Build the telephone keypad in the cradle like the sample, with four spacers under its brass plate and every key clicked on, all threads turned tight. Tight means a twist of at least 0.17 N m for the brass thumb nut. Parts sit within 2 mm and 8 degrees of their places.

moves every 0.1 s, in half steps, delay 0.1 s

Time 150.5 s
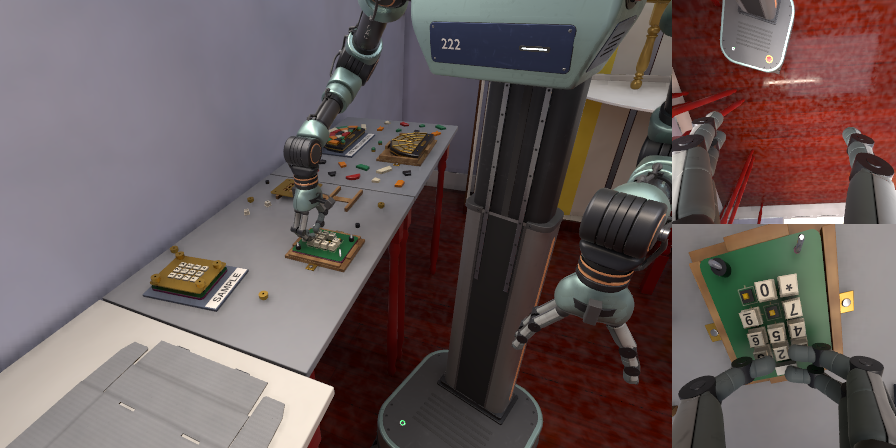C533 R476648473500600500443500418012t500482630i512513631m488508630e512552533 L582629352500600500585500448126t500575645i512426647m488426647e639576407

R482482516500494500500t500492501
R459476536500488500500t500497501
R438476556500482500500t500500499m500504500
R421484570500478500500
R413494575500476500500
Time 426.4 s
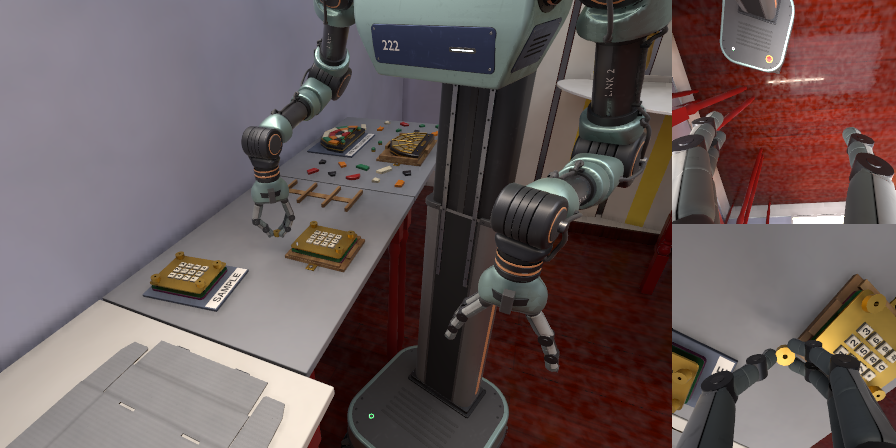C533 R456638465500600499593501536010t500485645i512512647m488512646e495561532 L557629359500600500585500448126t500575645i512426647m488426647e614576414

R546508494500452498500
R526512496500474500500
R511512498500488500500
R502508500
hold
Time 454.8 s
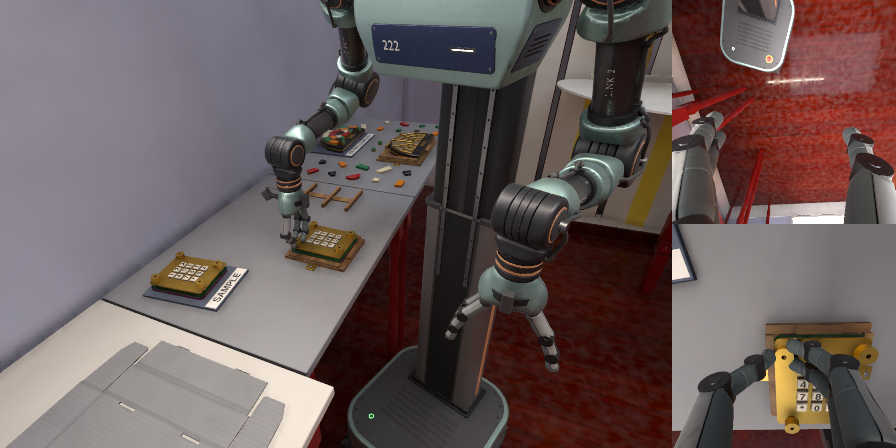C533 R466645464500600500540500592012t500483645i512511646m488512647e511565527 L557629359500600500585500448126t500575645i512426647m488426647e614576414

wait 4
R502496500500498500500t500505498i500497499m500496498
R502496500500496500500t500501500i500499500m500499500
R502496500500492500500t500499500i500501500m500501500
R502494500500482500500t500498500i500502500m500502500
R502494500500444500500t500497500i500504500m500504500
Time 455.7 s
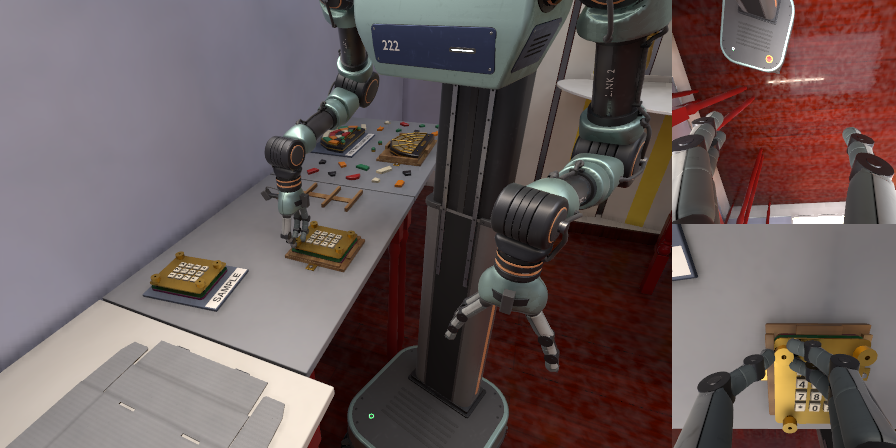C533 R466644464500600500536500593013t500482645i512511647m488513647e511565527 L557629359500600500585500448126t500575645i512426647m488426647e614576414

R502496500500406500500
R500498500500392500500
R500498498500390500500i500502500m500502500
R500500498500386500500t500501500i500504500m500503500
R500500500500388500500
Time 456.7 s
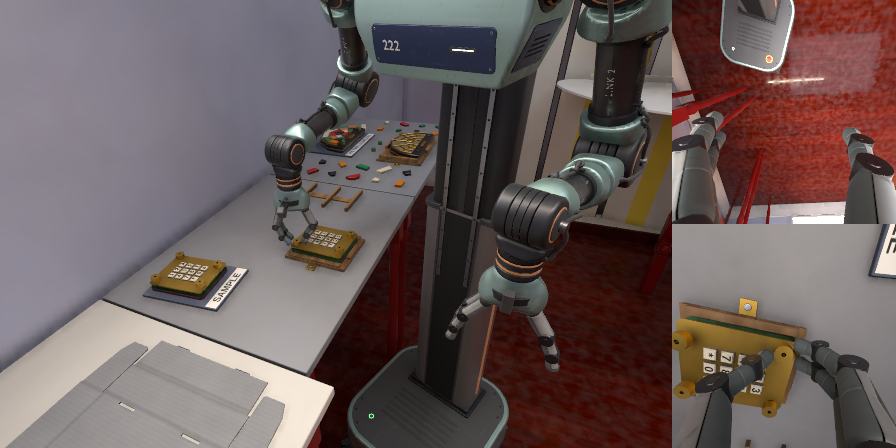C533 R466644464500600500400500507022t500480645i512519647m488519647e511565527 L557629359500600500585500448126t500575645i512426647m488426647e614576414

R502498500500388500500
R500498500500388500500
R500498500500386500500
R500500500500388500500
R500500500500390500500
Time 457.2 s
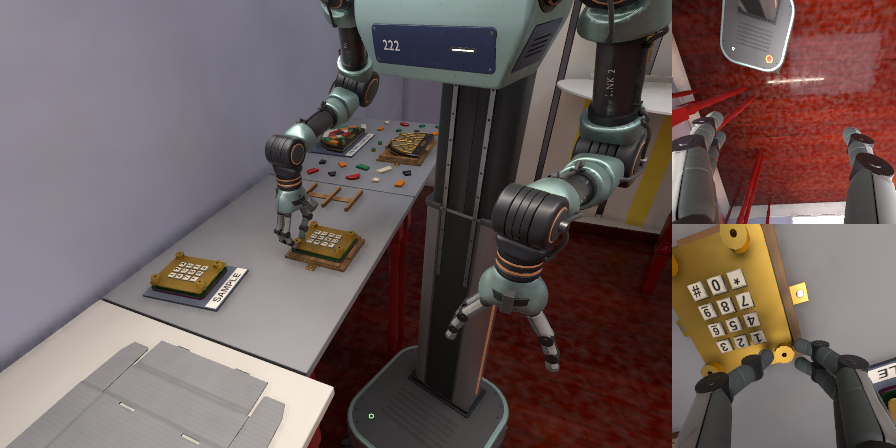C533 R466644464500600500447500415022t500480645i512519647m488519647e511565527 L557629359500600500585500448126t500575645i512426647m488426647e614576414

R500498500500390500500
R502498500500388500500
R502500500500388500500
R500500498500386500500
R500498498500386500500
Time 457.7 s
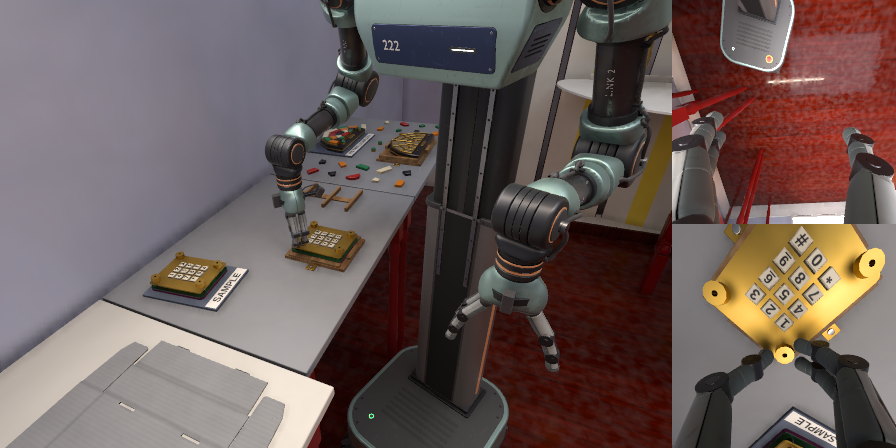C533 R466644464500600500557500418022t500480645i512519647m488519647e510565527 L557629359500600500585500448126t500575645i512426647m488426647e614576414

R502498500500388500500
R502498500502386500500
R500498500500388502500
R500498500500388500500
R500500500500386500500
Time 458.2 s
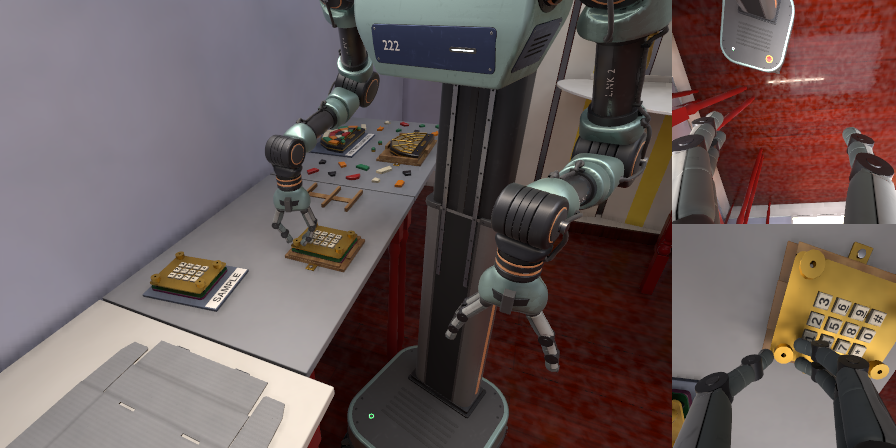C533 R466644464500600500600500510022t500480645i512519647m488519647e511565527 L557629359500600500585500448126t500575645i512426647m488426647e614576414

R500500500500388500500
R500498500500422500500
R502498500500466500500
hold
hold
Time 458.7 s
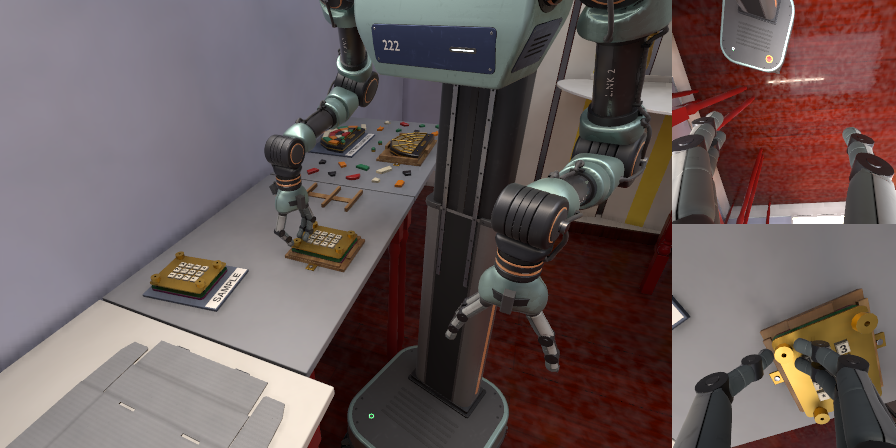C533 R466644464500600500571500571022t500480645i512519647m488519647e510565527 L557629359500600500585500448126t500575645i512426647m488426647e614576414

R500500500500502500500t500502500i500497500m500498500
R500502500t500505500i500494500m500494500
R500504500500504500500
Rt500499500i500494500m500494500
R502504500500504500500i500494500m500494500
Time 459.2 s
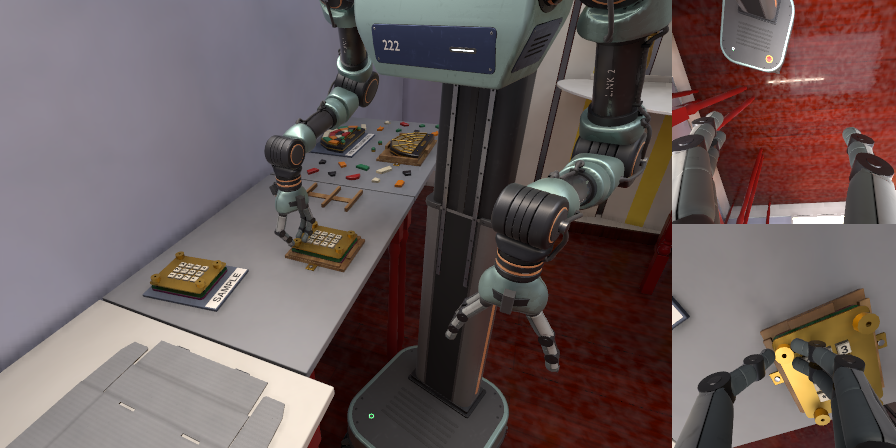C533 R466644464500600500572500570016t500482646i512515647m488515647e510565527 L557629359500600500585500448126t500575645i512426647m488426647e614576414

R502504500500506500500t500505498i500496498m500496498
R500502500500516500500t500517494i500491496m500491496
R500500500500532500500t500526488i500485492m500485492
R500498500500564500500t500527487i500483492m500482492
R502498500500596500500i500482491
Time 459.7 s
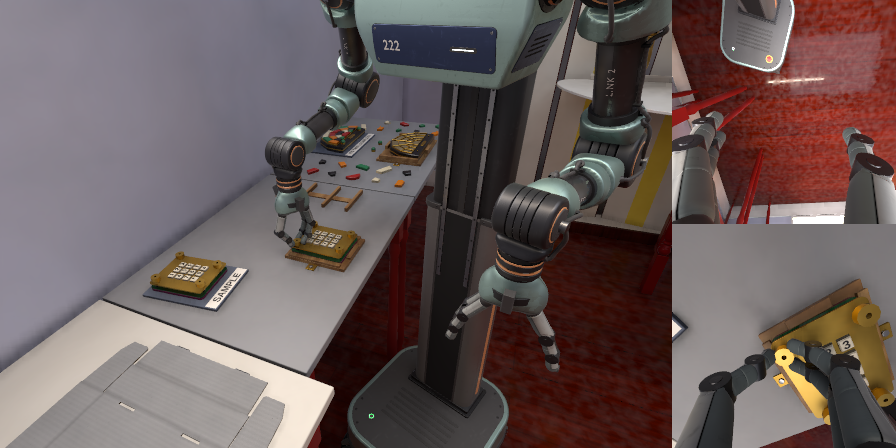C533 R466645464500600500584500553010t500485645i512511646m488512646e511565527 L557629359500600500585500448126t500575645i512426647m488426647e614576414

R502498500500610500500t500524488
R502498500500612500500
R502498498500614500500
R502498498500614500500
R502498498500614500500
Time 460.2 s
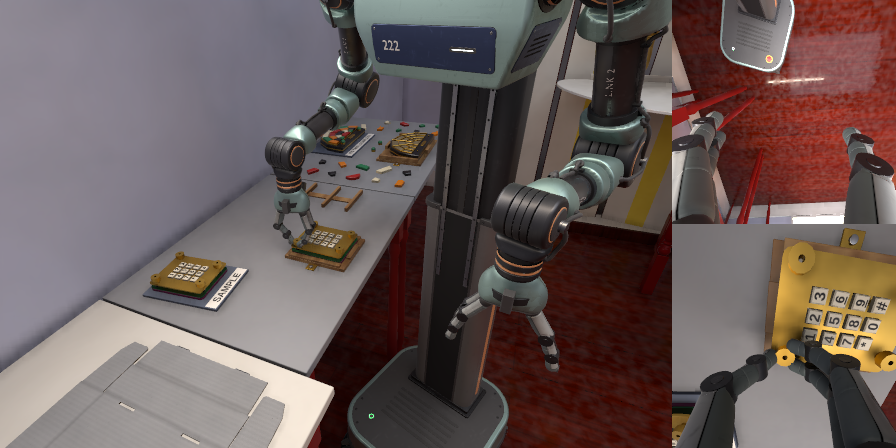C533 R466645464500600500589500454009t500485645i512511646m488511646e511566527 L557629359500600500585500448126t500575645i512426647m488426647e614576414

R500498500500612500500
R500498500500612500500
R500498498500614500500
R500498498500612500500
R500498500500614500500
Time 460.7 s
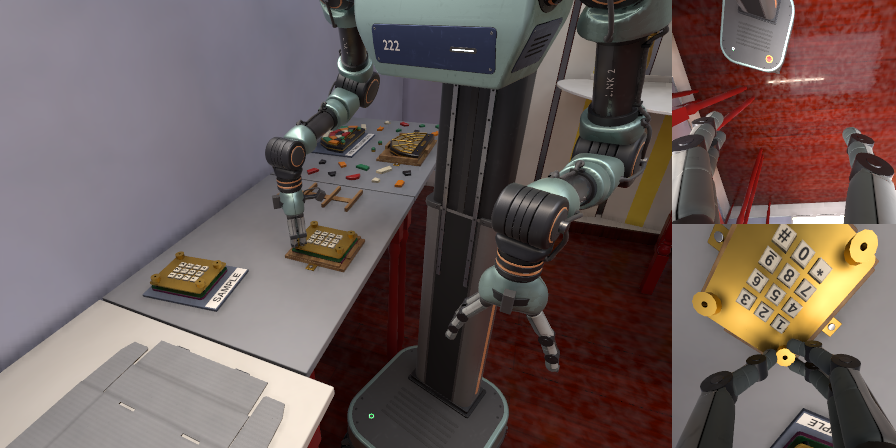C533 R467645464500600500514500401009t500485645i512511646m488511646e511566527 L557629359500600500585500448126t500575645i512426647m488426647e614576414

R500498500500612500500
R500498500500612500500
R500498500500598500500
R498498500500550500500
hold
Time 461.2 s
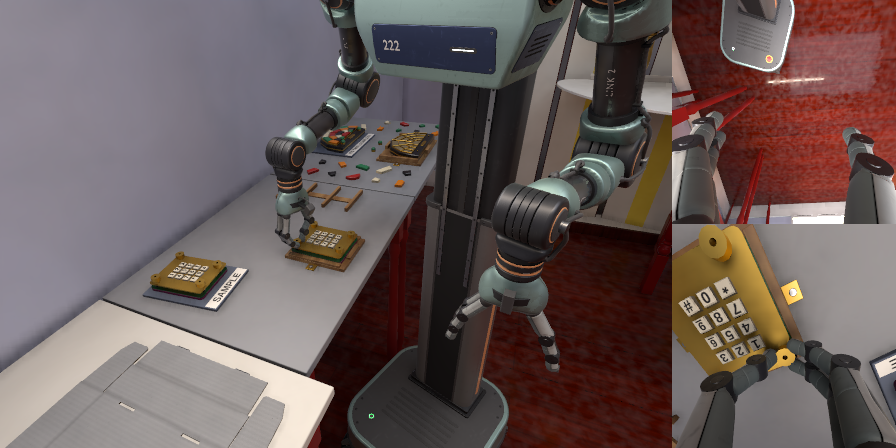C533 R467645464500600500420500440009t500485645i512511646m488511646e511565527 L557629359500600500585500448126t500575645i512426647m488426647e614576414

hold
R500496500500542500500
R500496500500578500500
R500498500500556500500
R500498500500522500500
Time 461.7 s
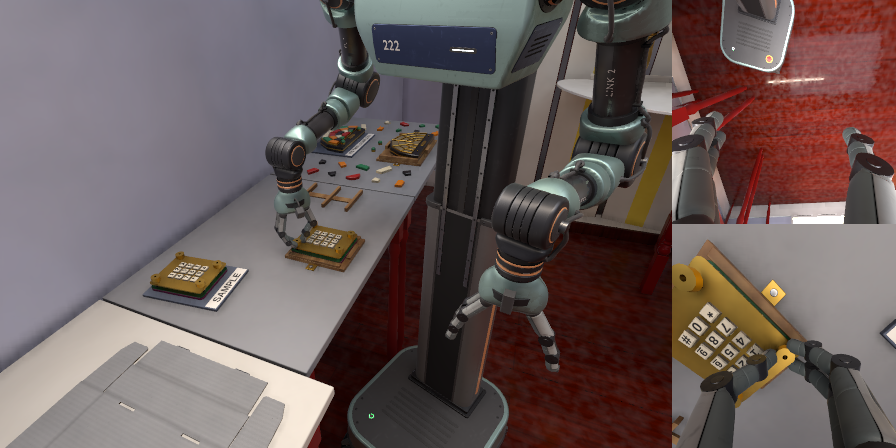C533 R467645464500600500406500467009t500485645i512511646m488511646e511565527 L557629359500600500585500448126t500575645i512426647m488426647e614576414

hold
hold
R500498500500528500500
R500498500500552500500
R500498502500538500500
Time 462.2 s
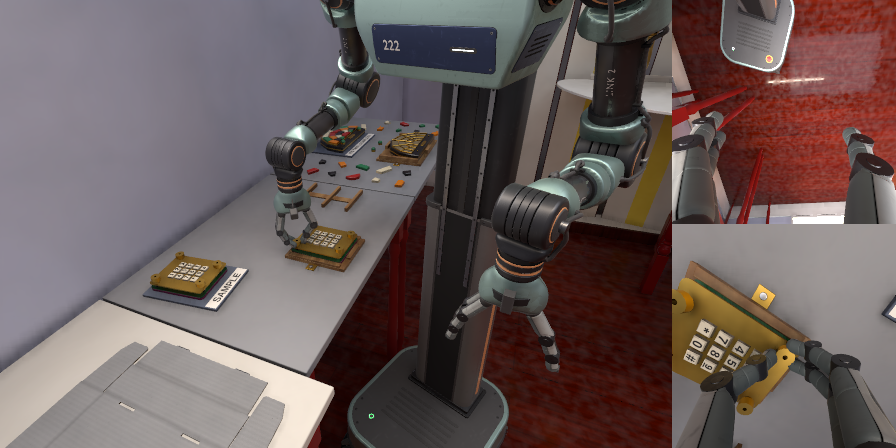C533 R467645464500600500400500490009t500485645i512511646m488512646e511566526 L557629359500600500585500448126t500575645i512426647m488426647e614576414

hold
R500498502502504500500
hold
R500498502500500500500
hold
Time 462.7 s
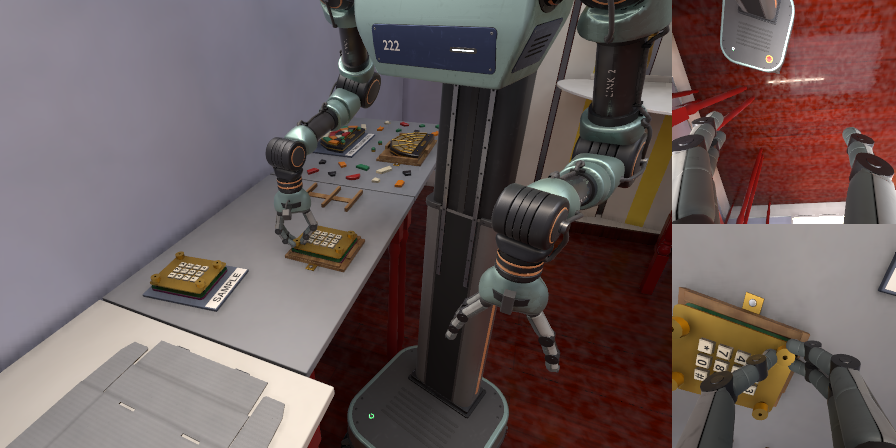C533 R467645464500600500400500503009t500485645i512511646m488512646e511566526 L557629359500600500585500448126t500575645i512426647m488426647e614576414

R500498502500504500500
R500498502500528500500
R500498502500550500500
R500498502500536500500
R500498502500514500500
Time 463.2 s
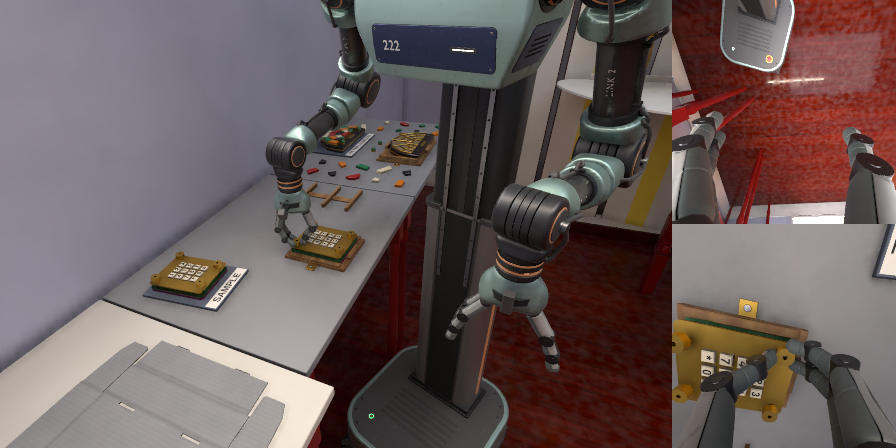C533 R467645464500600500402500522009t500485645i512510646m488512646e511566526 L557629359500600500585500448126t500575645i512426647m488426647e614576414

hold
hold
R497502503500542500500
R497506505500578500500
R497504505500558500500
